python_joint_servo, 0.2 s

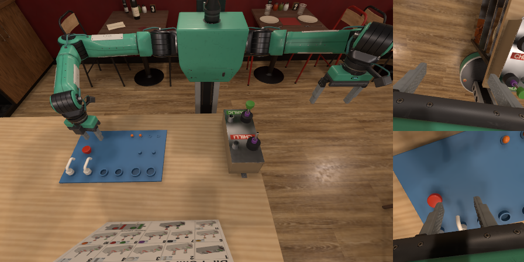R joints 113 79 -114 101 -86 88 26, 515 -522 112, 0 0 -100, 8 100 0, 53. L joints 118 67 -91 104 -72 111 -139, 501 400 317, 0 0 -100, 0 -100 0, 110. Torso joints 604. Base. Camera 987 -64 758, -62 -1 -79, -1 100 -1
right.servo_j([1.970, 1.377, -1.985, 1.766, -1.497, 1.535, 0.456])
right.gripper.move(0.053)
left.servo_j([2.063, 1.164, -1.585, 1.819, -1.261, 1.940, -2.428])
left.gripper.move(0.110)
torso.move(0.604)
base.move(0.000, 0.000, 0.000)

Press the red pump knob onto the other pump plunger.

right.servo_j([1.925, 1.388, -1.986, 1.666, -1.516, 1.498, 0.348])
